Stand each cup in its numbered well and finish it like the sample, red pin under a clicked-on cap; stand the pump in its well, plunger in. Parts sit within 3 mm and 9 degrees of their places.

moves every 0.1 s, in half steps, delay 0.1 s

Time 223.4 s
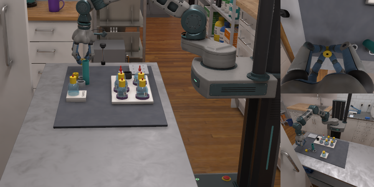C523 R435672759492600503441498419019t500481656i519500656m500519656r482500656e506579749

R595472437
R593472435
R591472436
R593472435497500497500
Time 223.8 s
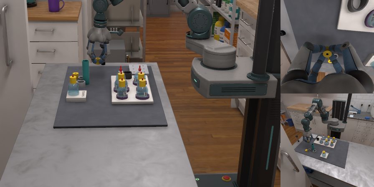C523 R454666746492600503441497419019t500481656i519500656m500519656r482500656e522565745

R593472435
R593472435
R591470436
R593470435497498497500
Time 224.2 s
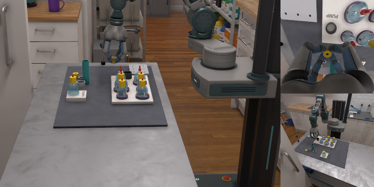C523 R474660733492600502441497419019t500481656i519500656m500519656r482500656e539556741

R591472436
R587474438
R573482448
R553496462
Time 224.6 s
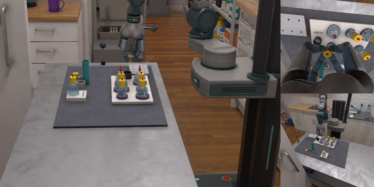C523 R492655720493600501442496419019t500481656i519500656m500519656r482500656e553552741

R530504477
R512504489
Ri471500482m500471481r528500483
hold
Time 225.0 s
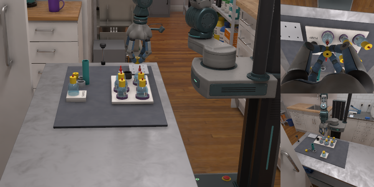C523 R496656717493600501442497419019t500481656i519500656m500519656r482500656e555551741

hold
R511512502500500498500
R521526504
R519538504
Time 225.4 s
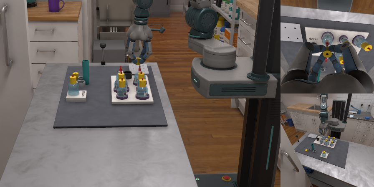C523 R498658718495600501442497419019t500481656i519500656m500519656r482500656e555551741

R507540503
R500534500
R500526500
R502522500e491508494
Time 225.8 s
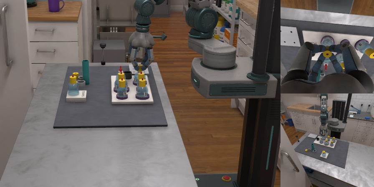C523 R499665718495600501442497419019t500481656i519500656m500519656r482500656e551552739

R500520500e489510494
R500514502e495508497
R500508500
R500502500
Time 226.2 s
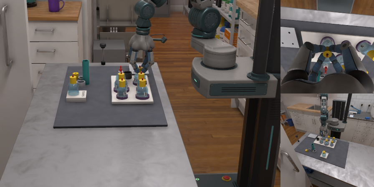C523 R499667718494600500442497419018t500481656i519500656m500519656r482500656e551553739

R500498500
R500494500
R500490500
hold
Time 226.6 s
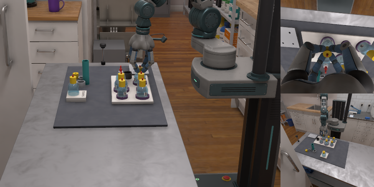C523 R499667718495600500442497419019t500481656i519500656m500519656r482500656e551553739

hold
R500498500
hold
hold
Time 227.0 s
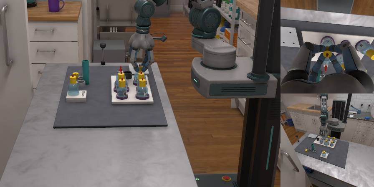C523 R499666718494600500442497419019t500481656i519500656m500519656r482500656e552553740

hold
R500506500t500509496i484500492m500484492r515500493
R500510500t500499500i501500500m500499500r501500500
Rt500498500i502500500m500502500r498500500
Rt500496500i504500500m500504500r496500500
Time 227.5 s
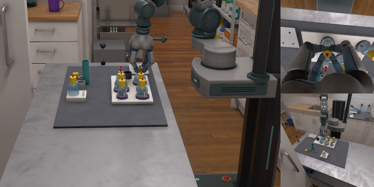C523 R499667718495600500442497419022t500479656i522500657m500521657r480500657e551553739

Rt500492500i507500500m500509500r491500500
Rt500491501i509500501m500510500r490500500
Rt500494501i506500501m500507501r493500501
hold
